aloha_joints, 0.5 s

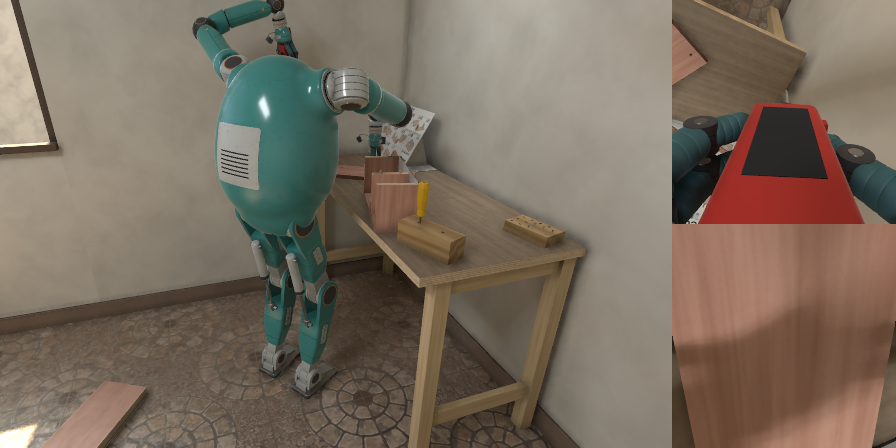R joints 76 20 -65 58 70 -84 29, 536 -31 807, 0 0 -100, 92 39 0, 126, tips 0 -89 136, 12 88 137, -12 88 137. L joints 132 95 -92 106 -71 94 115, 422 352 1230, 31 3 -95, 21 97 10, 35, tips 0 26 144, 12 -26 146, -12 -26 146. Torso joints 484. Base. Camera -1020 -940 1325, 74 53 -41, 58 -81 1
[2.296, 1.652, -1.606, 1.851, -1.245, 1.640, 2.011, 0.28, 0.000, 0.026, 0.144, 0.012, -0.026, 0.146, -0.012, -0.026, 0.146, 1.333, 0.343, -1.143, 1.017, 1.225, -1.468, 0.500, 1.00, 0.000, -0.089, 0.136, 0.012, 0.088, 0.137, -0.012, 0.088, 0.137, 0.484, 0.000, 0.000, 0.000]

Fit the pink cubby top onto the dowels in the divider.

[2.297, 1.651, -1.605, 1.849, -1.244, 1.642, 2.011, 0.16, 0.000, -0.019, 0.118, 0.012, 0.012, 0.128, -0.012, 0.012, 0.128, 1.325, 0.344, -1.141, 1.018, 1.219, -1.465, 0.530, 1.00, 0.000, -0.089, 0.136, 0.012, 0.089, 0.138, -0.012, 0.089, 0.138, 0.484, 0.000, 0.000, 0.000]
